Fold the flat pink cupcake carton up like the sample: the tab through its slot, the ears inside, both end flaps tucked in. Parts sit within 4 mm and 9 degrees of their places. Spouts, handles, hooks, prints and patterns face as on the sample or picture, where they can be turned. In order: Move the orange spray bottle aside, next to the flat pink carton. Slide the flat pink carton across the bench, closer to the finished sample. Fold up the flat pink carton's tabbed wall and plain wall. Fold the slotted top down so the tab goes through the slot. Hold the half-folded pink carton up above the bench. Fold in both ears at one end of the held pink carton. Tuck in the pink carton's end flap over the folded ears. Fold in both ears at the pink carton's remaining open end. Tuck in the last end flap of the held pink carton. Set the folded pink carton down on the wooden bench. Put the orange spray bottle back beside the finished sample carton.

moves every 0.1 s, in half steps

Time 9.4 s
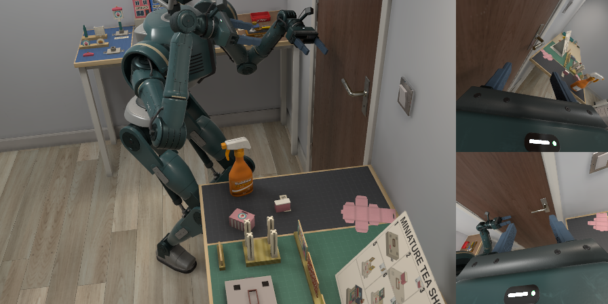C536 R511649590586538533528518406064e448694539 L570708672541528414416474451080e505749747

R466544419482494524500 L520554426507514495500
R463556422484494523500e445522491 L513554422507514495500
R465564429482494521500 L502556420507512495500e509514461
R467568433483494520500e427518494 L494556420507512495500e505516457
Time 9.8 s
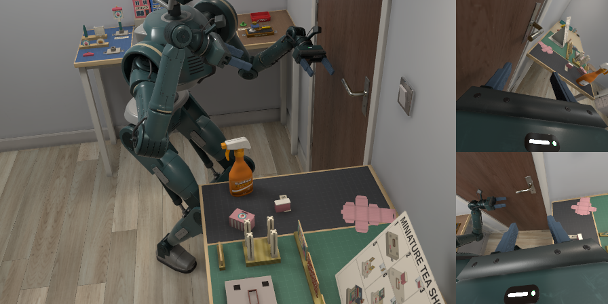C536 R503662574577556531530511405061e436698537 L572721655533532411411480459080e508751740

R466570438485496518500e407512495 L486554417507514495500e502514457
R464574441486496517500 L479554417507514495500
R460576445487496515500 L475552421507512495500
R457578448489496517500e419522513 L472552424508514496500
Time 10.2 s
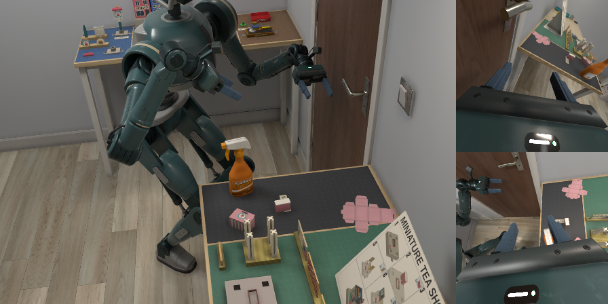C536 R494678561568568527532505405061e417702537 L567733636525535410406485468080e508754731

R458578454490496515500e423520517 L467548428508514496500
R459578458490496512500 L461546431507514495500
R469582469490498512500e459540523 L453544435507514495500
R481586482491498511500e468542525 L443546434509516495500
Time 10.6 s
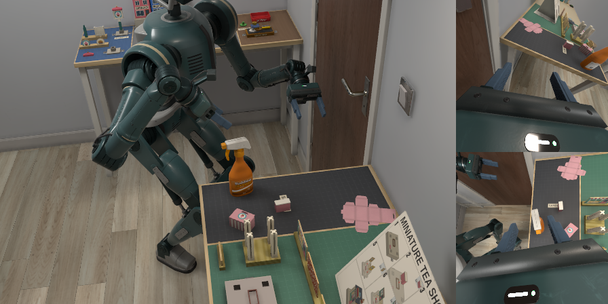C536 R487696553561576523534501406061e404709542 L557743621516540410403490478080e507756724

R497572495494498508500 L436544439509516495500
R510556501496500507500 L433542443509518495500
R510532503 L426540451511520493500
L421538457511522493500e482508477
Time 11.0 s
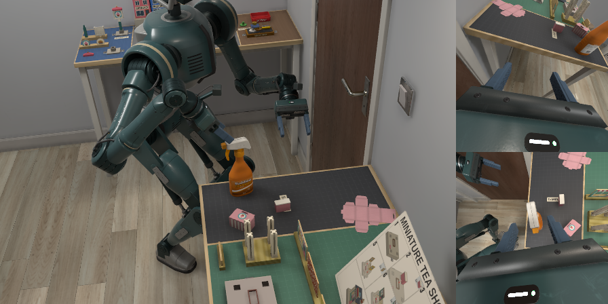C536 R488706553558579522535500406061e402715545 L541752609506546412400497492080e505757718

L429530466509518495500
R502500501 L444522477507514495500
L468512489504510498500
L490504497501504498500
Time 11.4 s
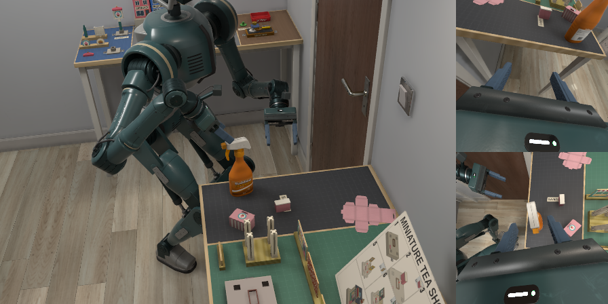C536 R488706553558579522535500406061e402715545 L530756605499550413400500501080e502758715

hold
hold
hold
R506508502
R513520503
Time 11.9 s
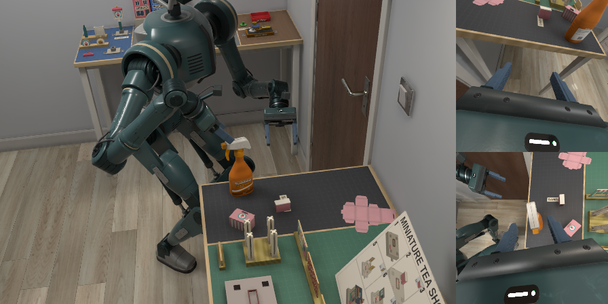C536 R489707553558579522534500406061e402715545 L531756605499550413400500501080e502758715

R520530507
R526538509
R531540510
R531540510500500500496
